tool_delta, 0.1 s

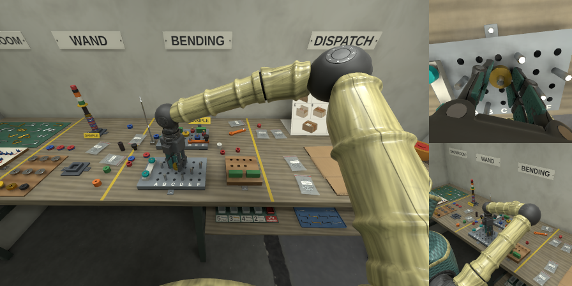R -163 495 508, 0 100 1, 92 1 -39, 36. Base. Head 7 37. Camera 1322, 0 60 80, 100 0 0

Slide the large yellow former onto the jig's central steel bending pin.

R500500500500500500510 B500500500
